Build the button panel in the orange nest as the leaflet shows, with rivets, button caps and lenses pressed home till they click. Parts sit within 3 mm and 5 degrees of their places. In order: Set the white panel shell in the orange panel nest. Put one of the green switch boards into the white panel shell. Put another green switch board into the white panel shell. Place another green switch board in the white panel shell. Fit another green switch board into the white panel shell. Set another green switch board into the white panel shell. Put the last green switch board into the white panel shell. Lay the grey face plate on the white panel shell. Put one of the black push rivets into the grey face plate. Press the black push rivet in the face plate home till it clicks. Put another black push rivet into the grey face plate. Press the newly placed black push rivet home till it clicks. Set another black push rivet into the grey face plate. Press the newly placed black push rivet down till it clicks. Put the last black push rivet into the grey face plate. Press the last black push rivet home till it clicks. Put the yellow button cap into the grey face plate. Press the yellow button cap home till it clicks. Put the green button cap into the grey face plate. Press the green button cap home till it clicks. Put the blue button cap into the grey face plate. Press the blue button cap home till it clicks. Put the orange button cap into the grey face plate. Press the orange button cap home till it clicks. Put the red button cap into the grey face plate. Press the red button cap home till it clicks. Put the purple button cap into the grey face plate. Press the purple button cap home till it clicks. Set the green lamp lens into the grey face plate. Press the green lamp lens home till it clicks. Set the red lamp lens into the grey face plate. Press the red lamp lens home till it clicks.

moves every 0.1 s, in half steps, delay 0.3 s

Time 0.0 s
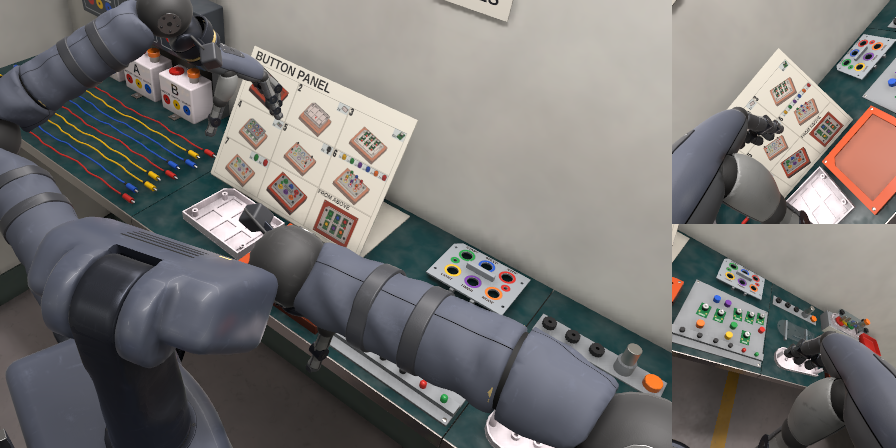C542 R519651364500600500583500555096t515488623i521606624m504606625r487607622l472604602e562600300 L475639463500600500417500445096t515512623i521394624m504394625r487393622l472396602e388630429

hold
B500500504
B499500516
B499500532
L494500500 B498500547
B498500558
R496500501 B498500565
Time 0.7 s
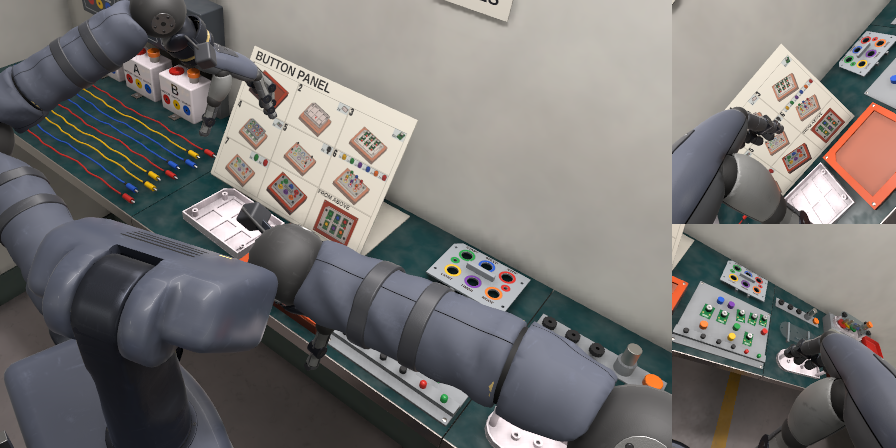C542 R518651365500600500582500558096t515488623i521606624m504606625r487607622l472604602e562600302 L470639463500600500418500442096t515512623i521394624m504394625r487393622l472396602e386630428

B498500569
B497500569
B497500565
L499498498 B498500558
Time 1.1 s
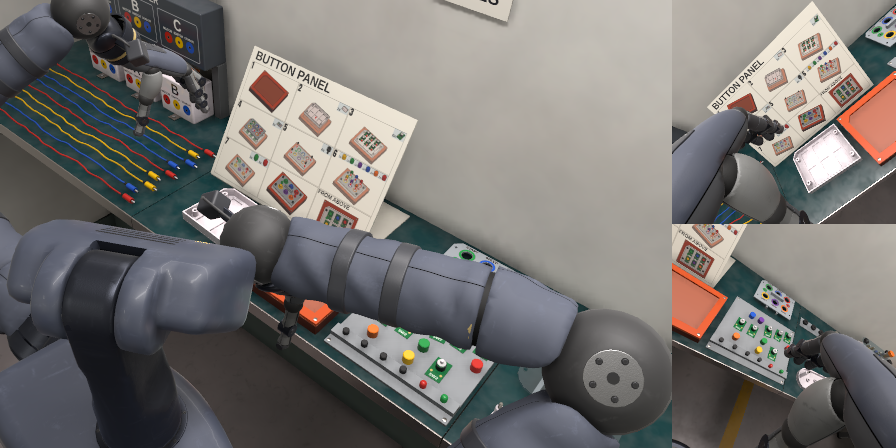C542 R506651375500600500570500572096t515488623i521606624m504606625r487607622l472604602e562600319 L442639462500600500430500428096t515512623i521394624m504394625r487393622l472396602e368631414

B498500547
L504500501 B498500534
B499500519
R504500499
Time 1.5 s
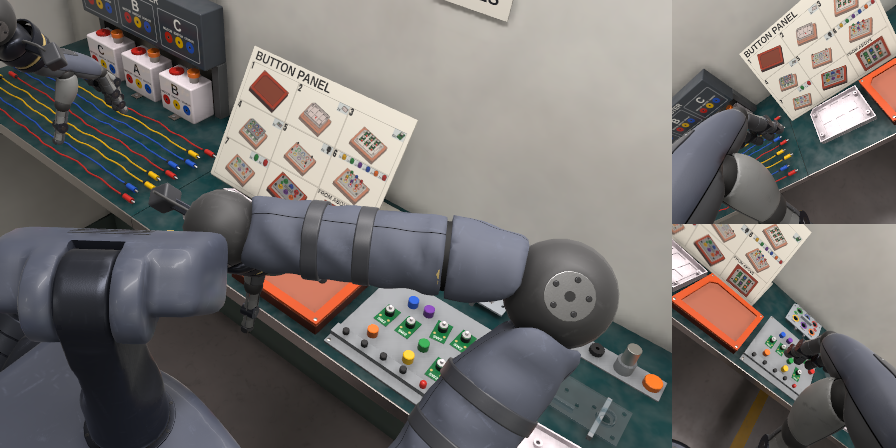C542 R493651382500600500555500584096t515488623i521606624m504606625r487607622l472604602e558599339 L413639455500600500445500416096t515512623i521394624m504394625r487393622l472396602e349631392

L506500502
L504500501
hold
hold
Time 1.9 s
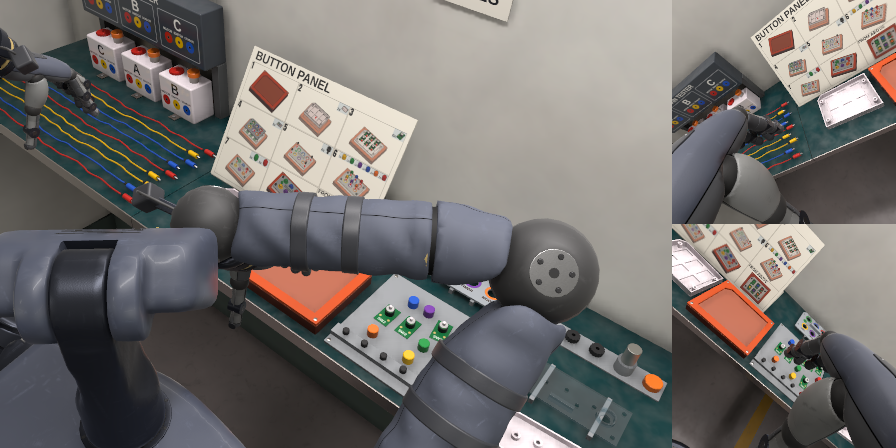C542 R490651383500600500550500586096t515488623i521606624m504606625r487607622l472604602e556599346 L406639453500600500450500414096t515512623i521394624m504394625r487393622l472396602e344631384

hold
L499502502
L500508508499498498500
L498516516498498493500
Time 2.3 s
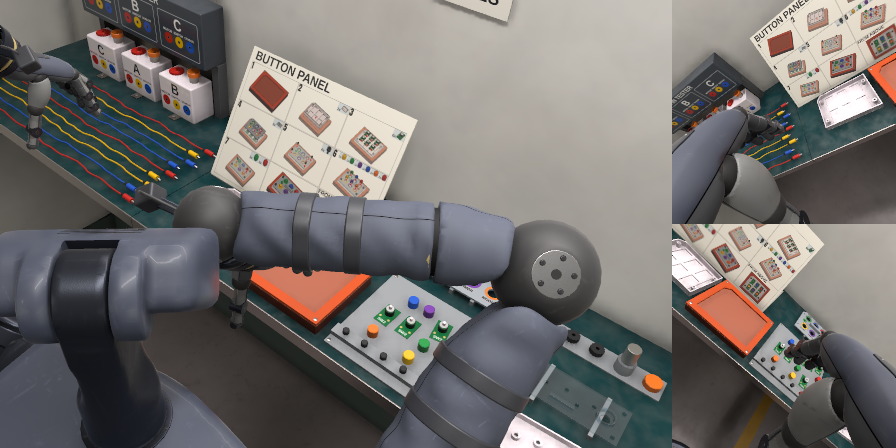C542 R490651383500600500551500586096t515488623i521606624m504606625r487607622l472604602e556600345 L407639453500600500449500414096t515512623i521394624m504394625r487393622l472396602e344630385

L496526524498498491500
L496536532496496491500
L502546540495496488500e500540525
L509554546495496486500e504550534
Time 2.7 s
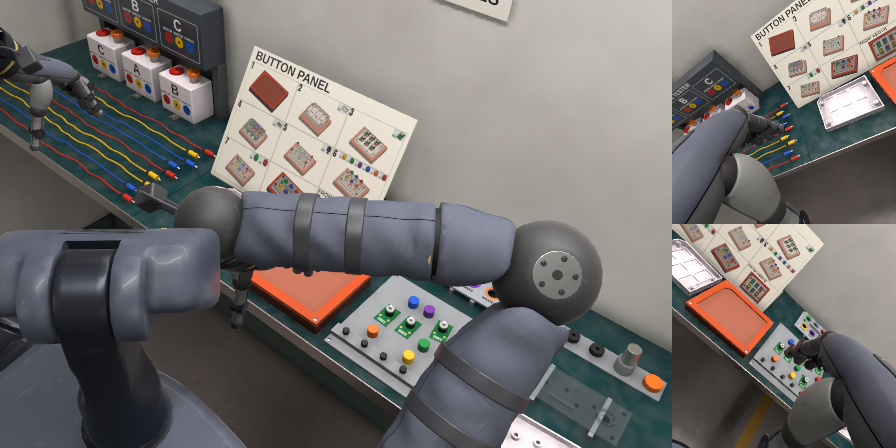C542 R490651383500600500551500586096t515488623i521606624m504606625r487607622l472604602e556600345 L406641455503600499450501413096t515512623i521394624m504394625r487393622l472396602e344632386

L518562550493498486500e508556541
L528570551493500488500e515554547
L542574552494500490500e519548548
L557574550495502495500
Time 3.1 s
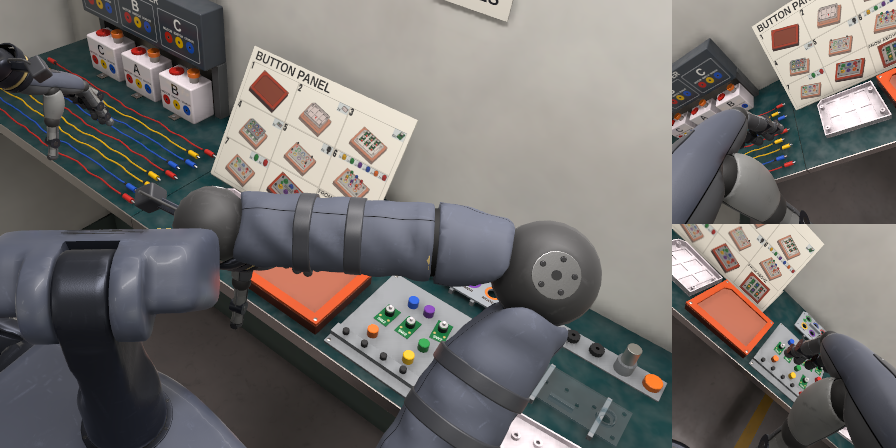C542 R490651383500600500551500586096t515488623i521606624m504606625r487607622l472604602e556600345 L408652464513599495453502412096t515512623i521394624m504394625r487393622l472396602e344641391

L570572547497506497500e536544559
Re499498502 L582572544496508499500e543534559
L589566539499508502500e545522559
L594556535503510505500e551514559
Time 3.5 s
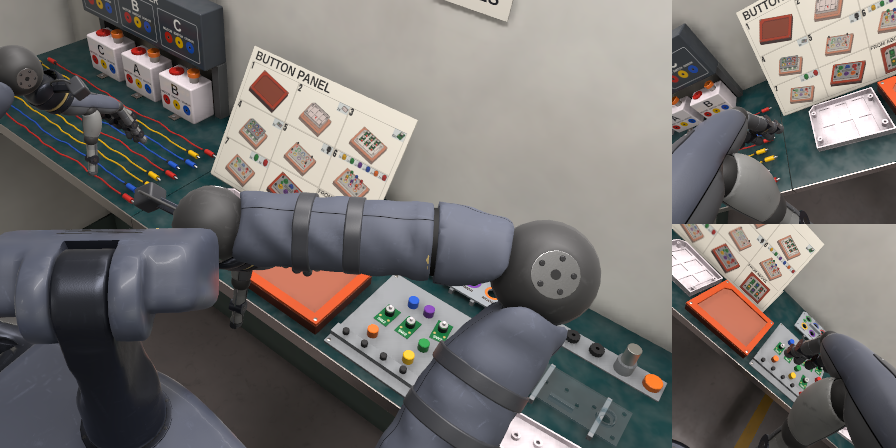C542 R490651383500600500551500586096t515488623i521606624m504606625r487607622l472604602e556600345 L419668476519598490452500412096t515512623i521394624m504394625r487393622l472396602e348653402

L594552526504512507500e554506555
L590544521508512508500e553500549
L582536517510512511500e549494542
L573528513510512511500e548490537
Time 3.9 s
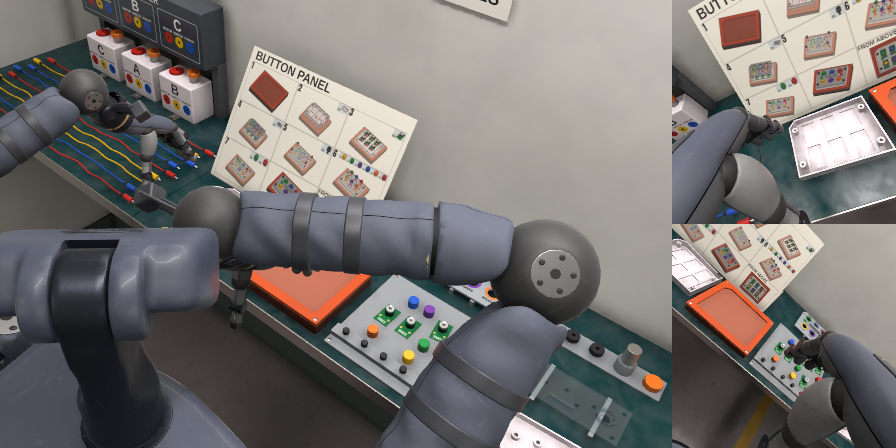C542 R490651383500600500551500586096t515488623i521606624m504606625r487607622l472604602e556600345 L438682484516598488445499416096t515512623i521394624m504394625r487393622l472396602e359659416

L563520510510510511500e543486532
L552516507510508511500e539486526
L542510507510506509500e530488520
Re501498498 L530506506509506506500e524488512
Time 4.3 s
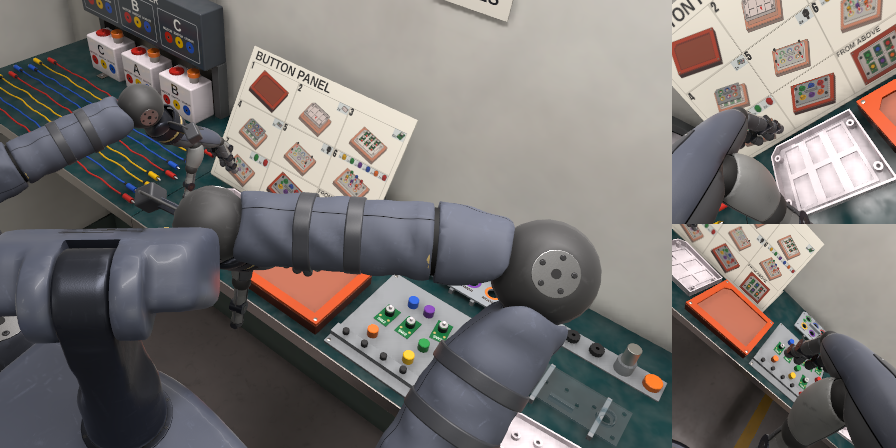C542 R490651383500600500551500586096t515488623i521606624m504606625r487607622l472604602e556600345 L456690488507600493438499422096t515512623i521394624m504394625r487393622l472396602e371658426

L518504503505504505500e514492508
L508500502e509494504
hold
L501500498
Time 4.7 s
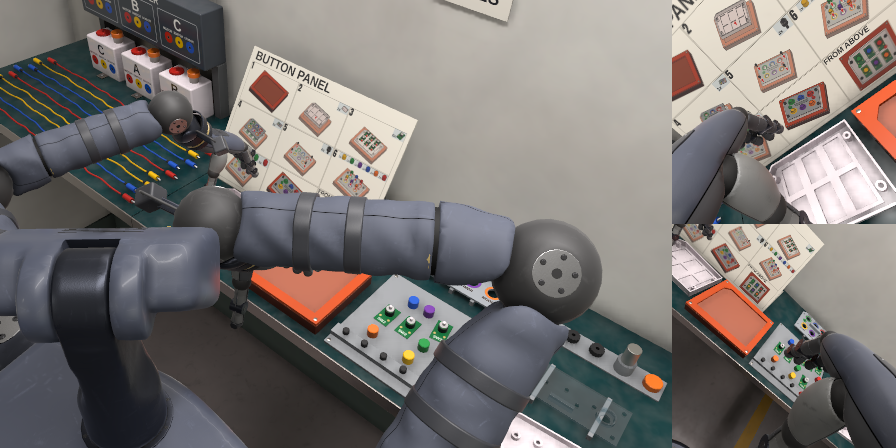C542 R490651383500600500551500586096t515488623i521606624m504606625r487607622l472604602e556599345 L463692489501600499434500425096t515512623i521394624m504394625r487393622l472396602e379654430

hold
hold
Lt500501500i500499500
Lt500506498i500493497m500496498r500499499
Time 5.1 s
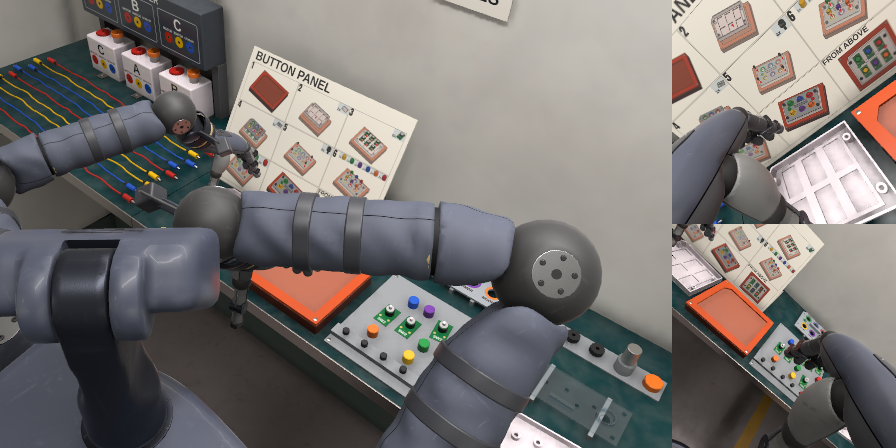C542 R490651383500600500551500586096t515488623i521606624m504606625r487607622l472604602e556599345 L464692489500600500434500425096t515512623i521394624m504394625r487393622l472396602e380654431

Lt500514493i500484491m500489494r500492496l500496497
Lt502520487i500479485m500481487r500484490l499489492
Lt502518486i500483487m500481486r500482488l499485488
Lt497511490i500490490m500488490r500489491l498485486
Lt498504495i500495494m500494494r500493494
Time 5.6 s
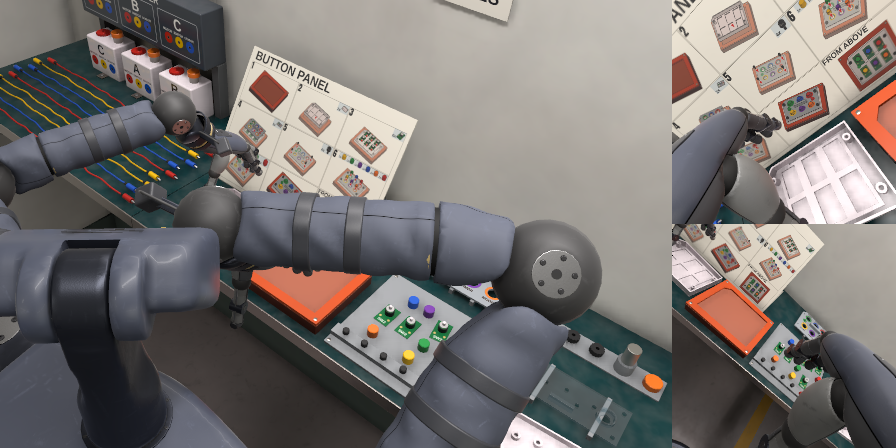C542 R490651383500600500551500586096t515488623i521606624m504606625r487607622l472604602e556599345 L464692489500600500434500425096t515522619i521385620m504386621r487388619l472394601e380654431

Lt499501498m500498498r500494495
Li500499499
Rm500499500 Ll499497496
Ri498500500m500488501r500494501l500499500
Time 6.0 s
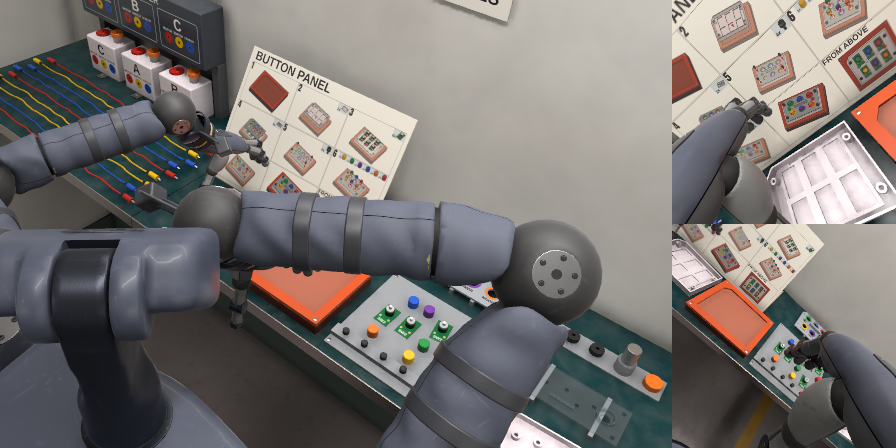C542 R490651383500600500551500586096t515488623i521606624m504606625r487607622l472604602e556599345 L464692489500600500434500425096t514536607i521371608m504371608r487373607l471380590e379654431

Ri496500500m500457488r500467498l502482507
Ri495500500m502442464r502439474l505451500 Ll499497496
Rm502457455r502446453l507438474
Ri498500500m502481466r504471452l505458454
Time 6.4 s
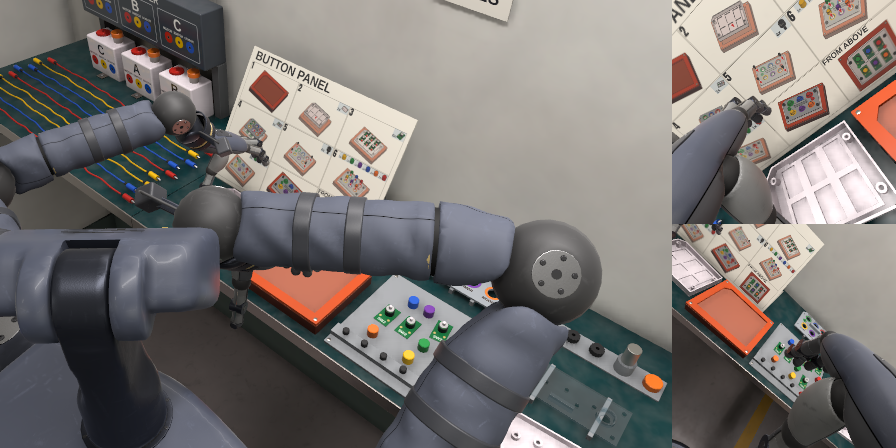C542 R490651383500600500551500586096t515488623i521606624m504603626r487605622l472604602e556599345 L464692489500600500434500425096t515536606i521370607m504370608r487369605l471380589e379654431

Rr502493474 Ll499497496
Rm500498493r500499492l501500481
Rm500500496r500500495l501500493 Ll499497496
R503504503500496500500t500507501i500493501 L500504500t500499501i500501500r500504503l500499499
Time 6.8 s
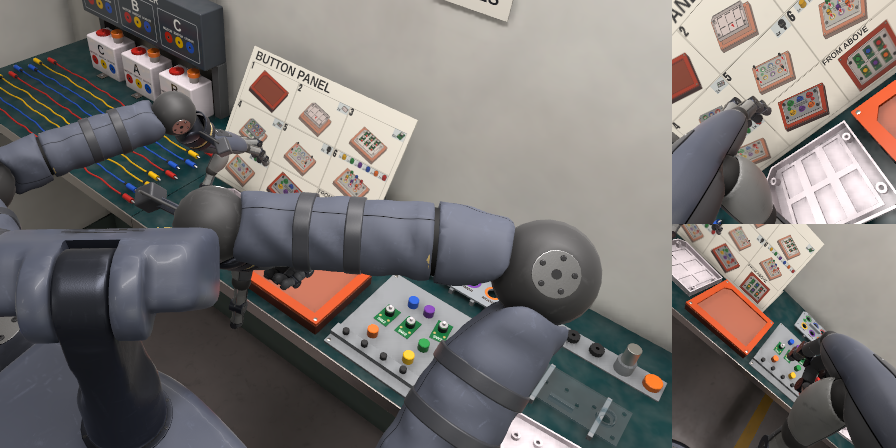C542 R490651383500600500551500586071t515488623i516605624m506544580r490540574l478538571e556599345 L464692489500600500434500425096t515536606i521370607m504370608r487369605l470379588e379654431

R510510509500490500500t500512501i500489501 L500514500t500495504i500503502m500501501
R522522520500484500500t500513501i500487501 L500528500t500498502i500501500m501500500
R533534531500482500500t500513500i500487500r500500499 L502544501t500495504i500503502m500502501
R543546540500482500500t500513500i500486500 L502556501t500500501i500501501m500502502
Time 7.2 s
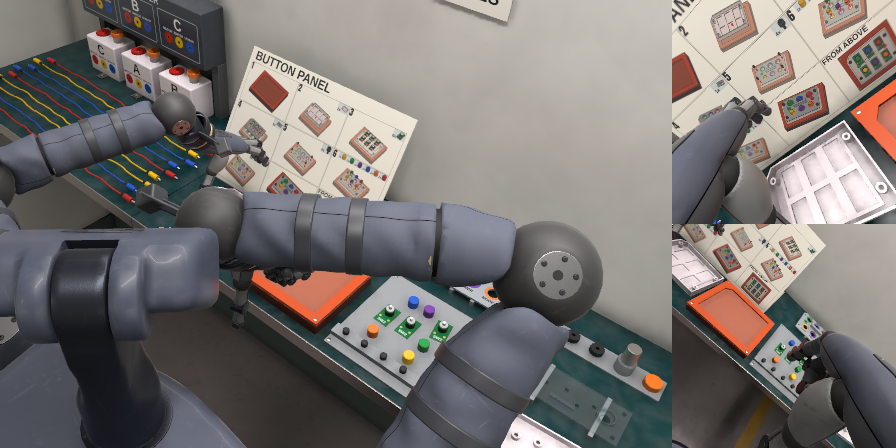C542 R490652384500600500549500587065t515492624i515601625m506544575r490540567l479539560e557600345 L464693489500600500434500425096t515536607i521371607m504370608r487371606l470378588e379654431

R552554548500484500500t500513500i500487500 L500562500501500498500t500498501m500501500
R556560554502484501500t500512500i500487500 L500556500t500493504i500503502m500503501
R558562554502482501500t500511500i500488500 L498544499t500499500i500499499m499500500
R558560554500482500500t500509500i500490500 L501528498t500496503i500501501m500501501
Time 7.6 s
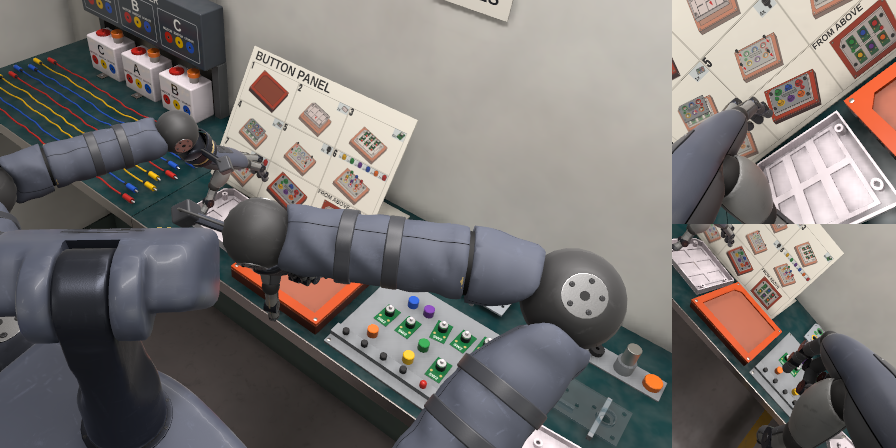C542 R498660391500600499536500593039t515509624i515583625m506544575r490540566l479539560e566609346 L464703490500600500434500425096t515532610i521373609m504372610r487373608l470378587e379657431

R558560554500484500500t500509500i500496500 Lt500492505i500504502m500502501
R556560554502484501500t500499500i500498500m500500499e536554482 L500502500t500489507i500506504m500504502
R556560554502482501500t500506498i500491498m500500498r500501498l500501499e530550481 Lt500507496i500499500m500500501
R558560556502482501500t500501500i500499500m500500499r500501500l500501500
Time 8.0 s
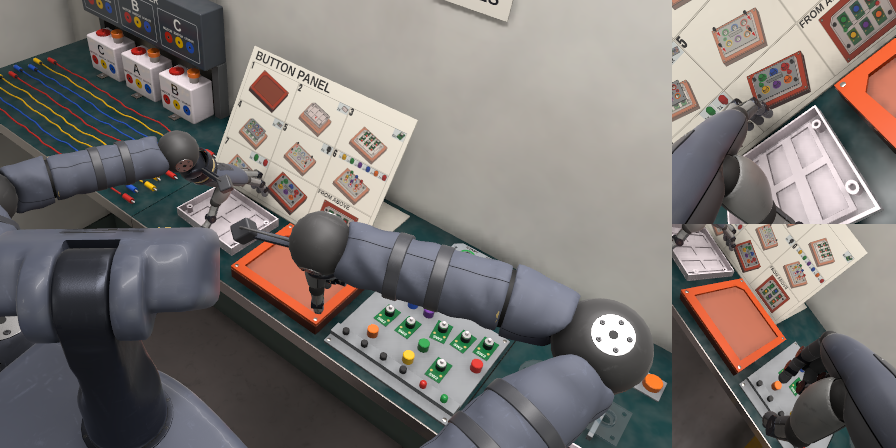C542 R511674404500600499524501597019t515522624i516569625m506543575r490540566l479539560e578624344 L465712489501600500434500425096t515528613i521374610m504373610r487373608l470378587e379660430

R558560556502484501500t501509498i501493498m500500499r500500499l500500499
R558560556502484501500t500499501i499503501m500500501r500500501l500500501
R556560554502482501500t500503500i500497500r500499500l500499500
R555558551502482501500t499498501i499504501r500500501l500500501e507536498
